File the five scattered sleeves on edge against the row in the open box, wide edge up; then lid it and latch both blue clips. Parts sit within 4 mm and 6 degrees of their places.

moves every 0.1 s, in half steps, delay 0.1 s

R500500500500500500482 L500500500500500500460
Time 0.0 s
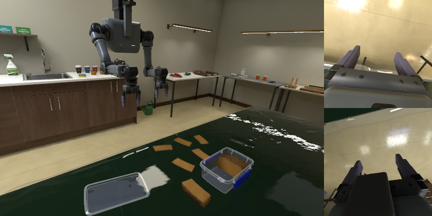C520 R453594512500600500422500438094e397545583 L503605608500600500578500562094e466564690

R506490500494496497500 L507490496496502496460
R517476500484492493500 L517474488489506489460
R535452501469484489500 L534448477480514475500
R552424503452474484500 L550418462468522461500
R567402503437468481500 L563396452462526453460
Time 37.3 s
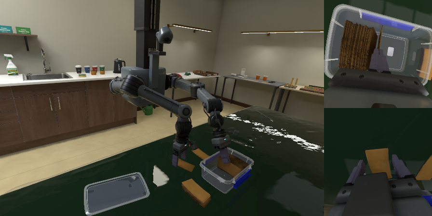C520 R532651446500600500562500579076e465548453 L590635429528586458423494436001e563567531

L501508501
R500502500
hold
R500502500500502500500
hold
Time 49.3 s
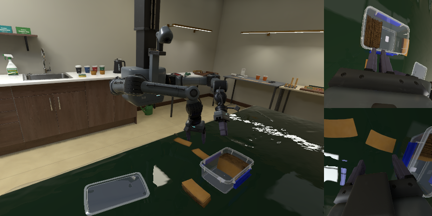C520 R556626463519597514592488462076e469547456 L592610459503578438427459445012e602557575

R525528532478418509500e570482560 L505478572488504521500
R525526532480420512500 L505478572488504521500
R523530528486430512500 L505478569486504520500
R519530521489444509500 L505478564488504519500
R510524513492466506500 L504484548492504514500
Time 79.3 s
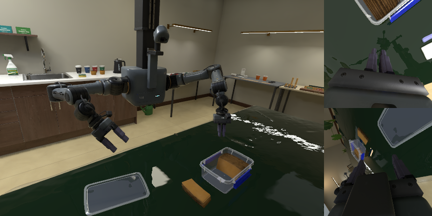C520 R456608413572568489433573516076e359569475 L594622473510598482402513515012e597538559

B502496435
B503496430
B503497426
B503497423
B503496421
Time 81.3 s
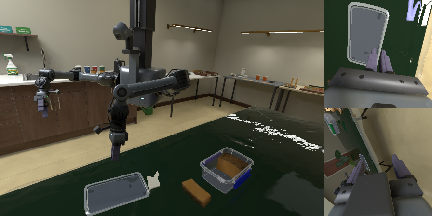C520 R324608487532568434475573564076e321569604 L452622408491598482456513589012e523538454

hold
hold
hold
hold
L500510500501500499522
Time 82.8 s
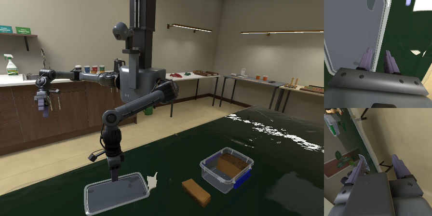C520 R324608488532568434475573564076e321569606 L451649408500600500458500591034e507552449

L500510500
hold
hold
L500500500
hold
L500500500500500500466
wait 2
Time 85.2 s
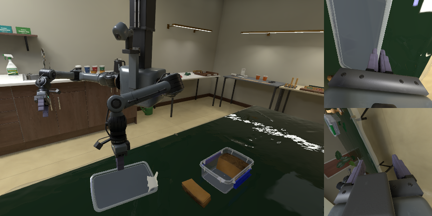C520 R324608488532568434475573564076e321569606 L462632405506600492454510588008e514543451

L596476476489490492500
L594476477489490492500
L593476476489490492500
L594474474489488492500
L596474476489488492500e555486520
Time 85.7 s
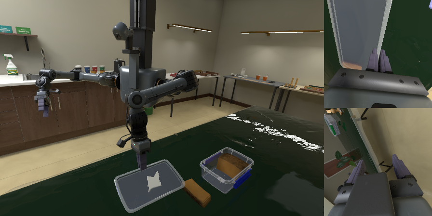C520 R324608488532568434475573564076e321569606 L488625399514597482447523582008e532538454

L594474477487490493500e557488522
L592476477489492495500e555496520
L585478479490492493500e546496519
L563484483491492494500
L538490489494494497500
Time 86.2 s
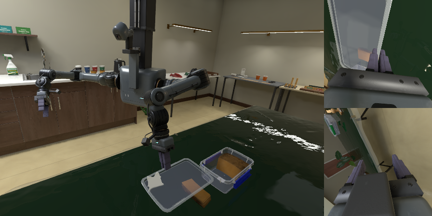C520 R324608488532568434475573564076e321569606 L512619393522594474442534574008e547536460

L517494494
L504498499499500499500
L500500500
hold
hold
B495503500
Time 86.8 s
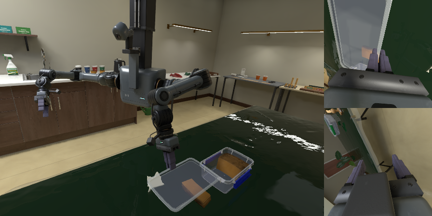C520 R324608488532568434475573564076e321569606 L516618392523593473441536572008e549536461

B485508500
B474513500
B465518500
B457522500
B451525499
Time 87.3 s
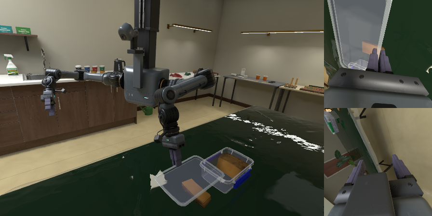C520 R332608495532568434475573564076e330569613 L524618399523593473441536572008e558536468

B446527499
B443529500
B442530500
B444529499
B447527499
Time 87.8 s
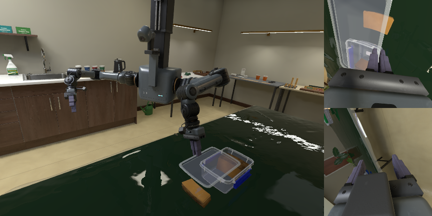C520 R359608516532568434475573564076e356569634 L551618420523593473441536572008e584536489

B452525500
B458521500
B466517500
B475513500
B486508500
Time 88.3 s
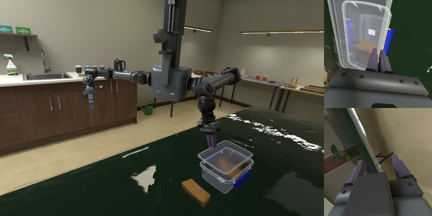C520 R381608534531568434476573564076e378569652 L573618437523593473441536573008e606536506

hold
hold
hold
hold
hold
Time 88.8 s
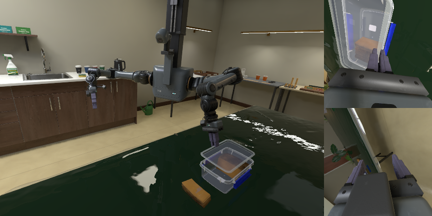C520 R383608536531568434475573564076e382569654 L575618439523593472441536572008e609536508

hold
hold
hold
hold
L500504500
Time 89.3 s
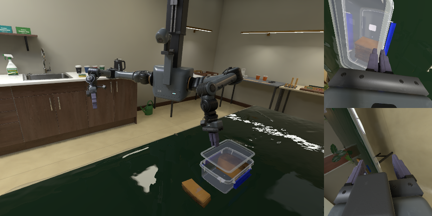C520 R384608536531568434475573564076e382569654 L575618439523593473441536573008e609536508

L501508499
L501514499
L501522499
L501526499
L501526499
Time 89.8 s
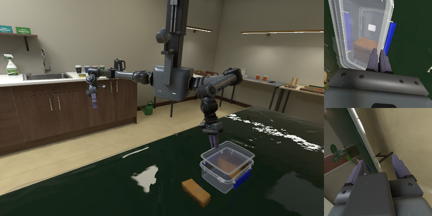C520 R384608536531568434475573564076e382569654 L576621439523593473441536573008e609538508

L500524497
L501524496
L501520499503500503500
L500516500504500504500
L500510500504500504500
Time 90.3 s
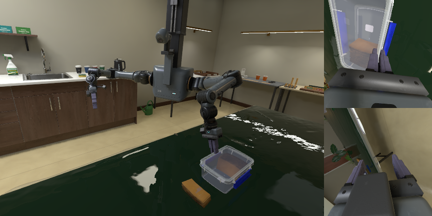C520 R384608536531568434475573564076e382569654 L576628439522594473441535573008e609541507

L500506500504500504500
L500504500
hold
L500502500501500501500
hold
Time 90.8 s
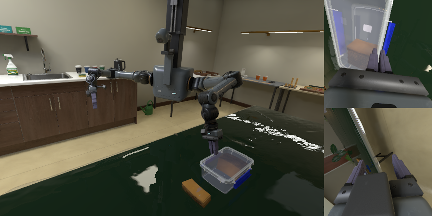C520 R384608536531568434475573564076e382569654 L576629438520595475440532573009e609542506

L500500500501500501540
L500500500501500501540
L500500500501500501540
L500502500501500501540
L500502500501500501540
L500500500501500501530
hold
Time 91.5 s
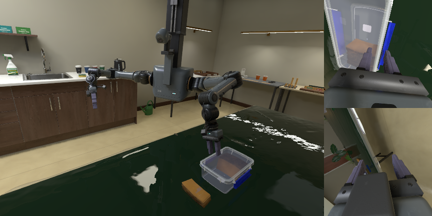C520 R384608536531568434475573564076e382569654 L576629438519595476440531574041e609542506

hold
hold
L500494500
L501488501
L501478504497496503500
L503472508493492510500
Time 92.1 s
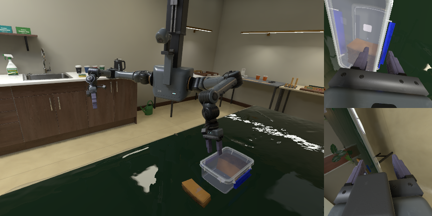C520 R384608536531568434475573564076e382569654 L576628439519595476439531573050e610541507

L510472521483482526500
L515478534477474539500
L519484544473468549500
L516488546474466556500
L513498546478466560500
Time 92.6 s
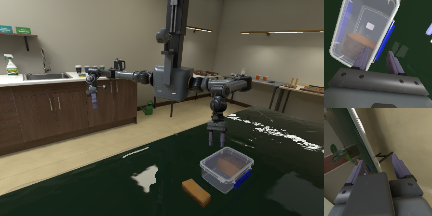C520 R384608536531568434475573564076e382569654 L580621447496591459417519552050e633549520

L515506545483468561500
L519512546485472561500
L521514545488474561500
L515512534492482548500
L509510520496490530500
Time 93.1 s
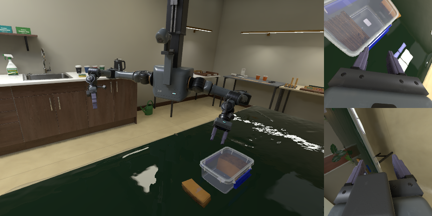C520 R384608536531568434475573564076e382569654 L584623459463572441407474527050e655582553

L504504507497494514500
hold
hold
hold
L500510500501498501500
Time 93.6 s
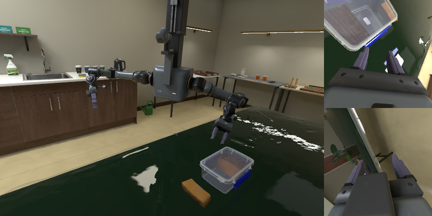C520 R384608536531568434475573564076e382569654 L585624461458567438409465524050e656590563

L499522499504496504500
L499538499506494508500
L499550496507490510500
L498556493507490510500e504490501
L500554489506490508500e504474490
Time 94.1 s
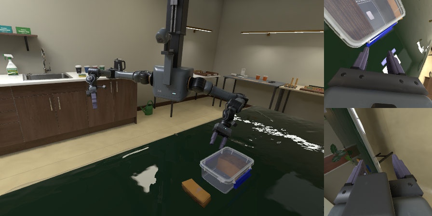C520 R384608536531568434475573564076e382569654 L584633460458567439410459517050e656590564

L500544483504492507500e504468482
L498532479501494504500e500466472
L497524477e498470470
L495516482e497478475
L496508487e497482480
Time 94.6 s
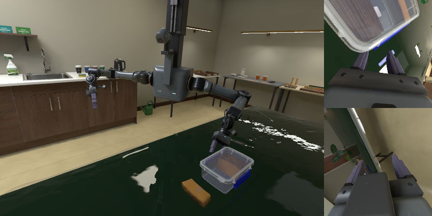C520 R384608536531568434475573564076e382569654 L584643455458567439412455511050e656582558

L500500492501500501500e498486487
L501494496e500490494
L499490499499502499500e501496501
L496492504497506497500e501492501
L494496509497510497500e501490501
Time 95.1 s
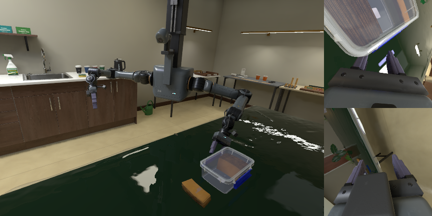C520 R384608536531568434475573564076e382569654 L583642453457567439412455512050e656579555

L493498513497514494500e501492501
L492498514496518493500e503496506
L490500516491524492500
L490500519489530489500
L492496520486536483500
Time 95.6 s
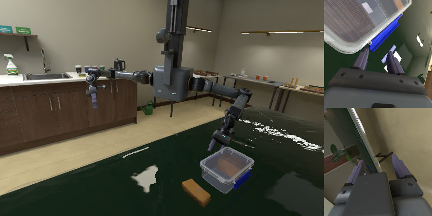C520 R384608536531568434475573564076e382569654 L581642457451567444413462530050e657577556

L495492520483540480500
L497488517480542481500
L500482514477542481500
L502478510477540481500
L503472506478534482500
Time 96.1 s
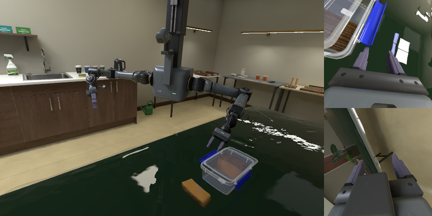C520 R384608536531568434475573564076e382569654 L580638462444567451426486566050e657577559

L504466501486522486500e502502507
L503462497491512492500e500506503
L498458490
L495458482499502499500
L492464465
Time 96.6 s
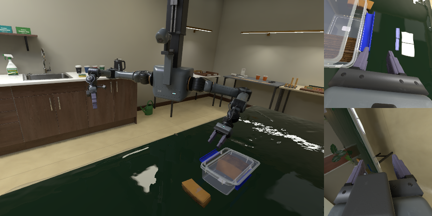C520 R384608536531568434475573564076e382569654 L581628461442567453437500577050e658577559

L492474453
L503488450
L513500452
L516510463
L511516474
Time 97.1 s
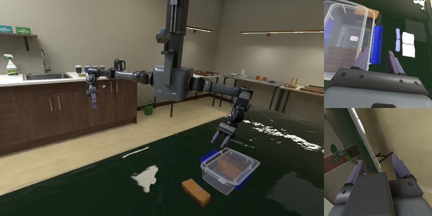C520 R384608536531568434475573564076e382569654 L582624449442567453437500578050e655573550

L507516484
L503512491
hold
hold
hold
L500496500500500500484
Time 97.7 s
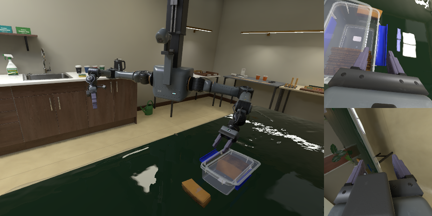C520 R384608536531568434475573564076e382569654 L583627446442567453437500577050e654572547

L499490501
L499478501501500499500
L497470497504498496500
L496472487510498484500
L494482477518498473500
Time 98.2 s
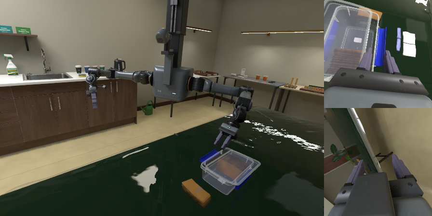C520 R384608536531568434475573564076e382569654 L582622446445570454436500577034e653571546

L492492468525498463500
L492500462529498456500
L492504462532496453500e398434384
L492506465533496451500e375424390
L494504466532496453500e357422403
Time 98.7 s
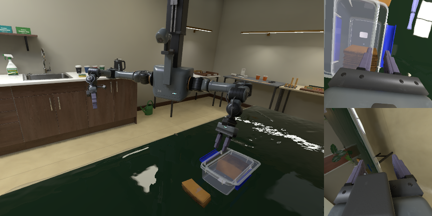C520 R384608536531568434475573564076e382568654 L581621437476594475435504576034e636559521

L497506469528496457500e350436422
L497510475519498469500e379466447
L498520484511498480500e420494467
L503528494
L506526497503500497500
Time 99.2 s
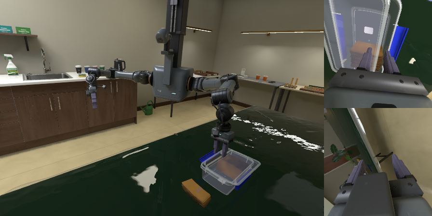C520 R384608536531568434475573564076e382569654 L579625430505600493435508576034e604546503

L504518499
L499508499
L499504499
hold
hold
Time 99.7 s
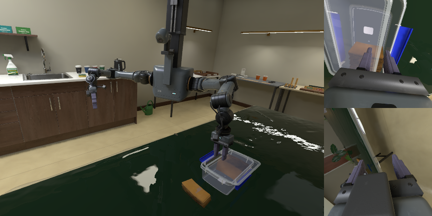C520 R384608536531568434475573564076e382569654 L580628430505600494435508576034e602548501

hold
L500500500500500500466
hold
hold
hold
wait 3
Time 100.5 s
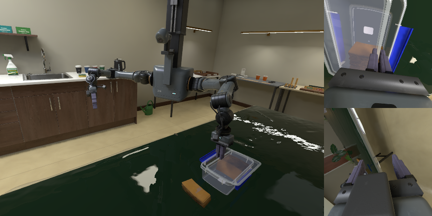C520 R384608536531568434475573564076e382569654 L580628430505600494435508576001e602548501

hold
hold
L499498501
L499498504
L496498507
L493500510
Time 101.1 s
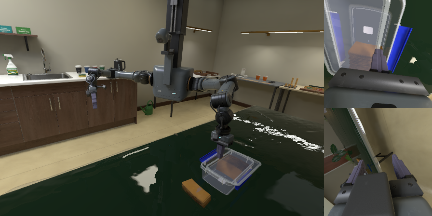C520 R384608536531568434475573564076e382569654 L580628430505600494435508576000e603548502

L492500511499498499500
L490500513
L490500513
L490500513500498500500
L490500513
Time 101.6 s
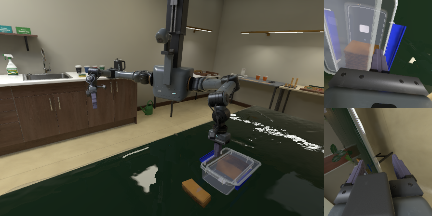C520 R384608536531568434475573564076e382569654 L577628434506600493435509575000e605548503

L492500511e506490506
L493504510e501486504
L494506506501500501500e499492501
L499508501
L500506500
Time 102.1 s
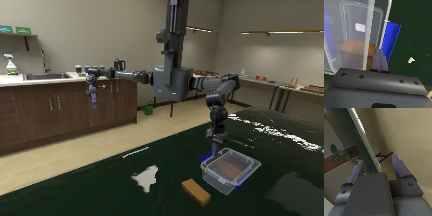C520 R384608536531568434475573564076e382569654 L575629436506600494434508575000e606546503

L500506500
hold
hold
L500502500500500500534
L500496500
L501486499
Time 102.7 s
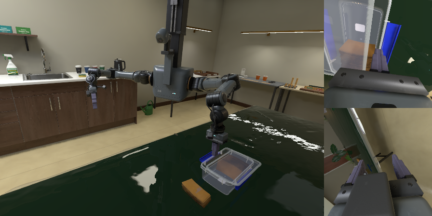C520 R384608536531568434475573564076e382568654 L575629436505600494434508575000e606546503

L504480496
L508484489503500503500
L512490481504502504500
L515494479506502506500
L518498478507502504500
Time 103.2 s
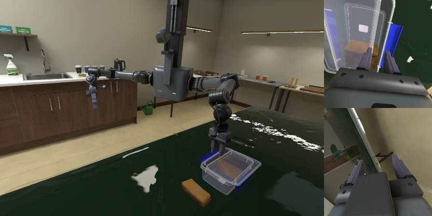C520 R384608536531568434475573564076e382568654 L577625433503600496435505575034e604545503

L515504481507502504500
L508508486
L504514493501500501500
L501514499
L501512501
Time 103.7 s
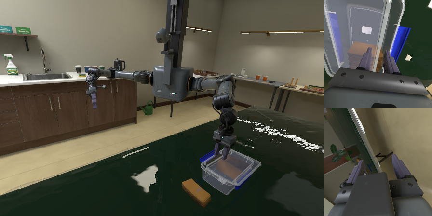C520 R384608536531568434475573564076e382568654 L580627430500600500435500576034e598547500

L500508500
L500506500
L500504500
hold
hold
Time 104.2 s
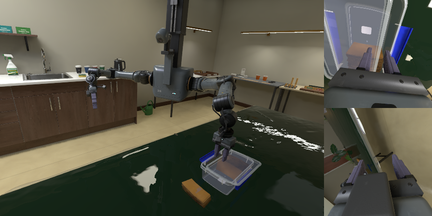C520 R384608536531568434475573564076e382568654 L580629430500600500435500576034e598548500

hold
L500500500500500500466
hold
hold
hold
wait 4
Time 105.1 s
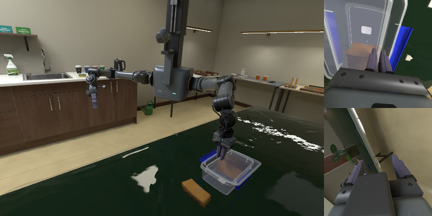C520 R384608536531568434475573564076e382568654 L580629430500600500435500576010e598548500

hold
L500498500
L497496503
L496494504
L493496507
L492498511
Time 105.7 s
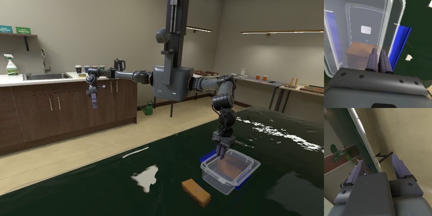C520 R384608536531568434475573564076e382568654 L580628430501600500435500576010e598548500

L490500513499498501500
L489500514
L489500514
L489500514501498501500
L490500513
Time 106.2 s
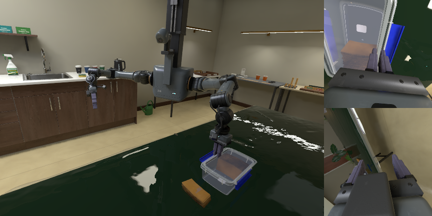C520 R384608536531568434475573564076e382568654 L577628434500600500434501575010e602547502

L492502511
L494506509
L496508504
L500506500
L500504500
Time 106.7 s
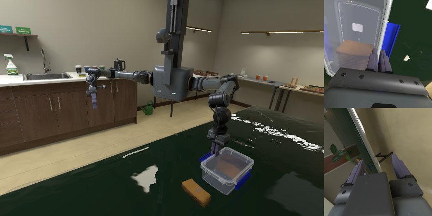C520 R384608536531568434475573564076e382568654 L575629436500600500434500575009e604547502

L500504500
hold
hold
L500500500500500500500
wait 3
L500500500500500500540
L500500500500500500540
L500500500500500500540
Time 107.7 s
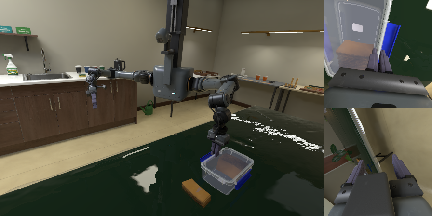C520 R384608536531568434475573564076e382569654 L575629436500600500434500575009e604547502

L500500500500500500540
L500500500500500500540
L500500500500500500540
L500500500500500500540
L500500500500500500540
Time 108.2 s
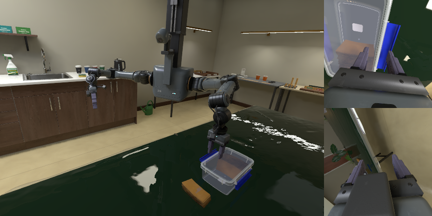C520 R384608536531568434475573564076e382568654 L575629436500600500434500575057e604547502

L500500500500500500529
hold
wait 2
L500498500
L500494500
L501488501499502501500
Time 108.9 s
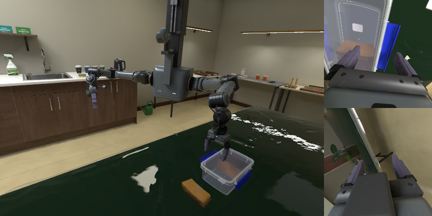C520 R384608536531568434475573564076e382568654 L575629436500600500434500575094e604547502

L503480503496506504500
L510478507490514510500
L521484512479526516500
L531494522468538522500
L534498528459544525500
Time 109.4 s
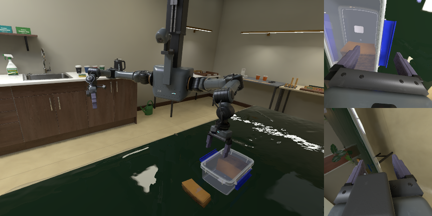C520 R384608536531568434475573564076e382568654 L578624437493599491443503582094e616547508

L534500528454546522500
L534498528451546519500
L534498528448544516500
L536498526446542515500
L531504522451536511500
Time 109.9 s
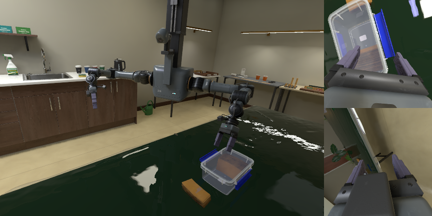C520 R384608536531568434475573564076e382568654 L587624445464584459478535591094e649567537

L520514514462524508500
L507520504476514505500
L500520497490506502500
L499514496
L500508497
